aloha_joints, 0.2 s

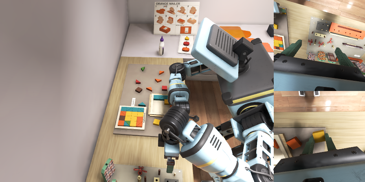R joints 109 -9 -86 89 78 -95 84, 383 140 838, 0 1 -100, -22 98 1, 35. L joints 161 66 -100 93 108 -116 30, 451 435 1124, 0 0 -100, 0 100 0, 110. Torso joints 358. Base. Camera 502 810 1831, 11 -70 -70, -99 -11 -4
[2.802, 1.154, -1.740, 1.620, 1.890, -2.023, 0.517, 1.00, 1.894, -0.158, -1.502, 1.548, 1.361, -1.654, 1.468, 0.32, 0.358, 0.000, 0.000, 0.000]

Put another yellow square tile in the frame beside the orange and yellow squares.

[2.802, 1.153, -1.740, 1.620, 1.891, -2.024, 0.518, 1.00, 1.908, -0.138, -1.482, 1.574, 1.376, -1.674, 1.489, 0.25, 0.358, 0.000, 0.000, 0.000]
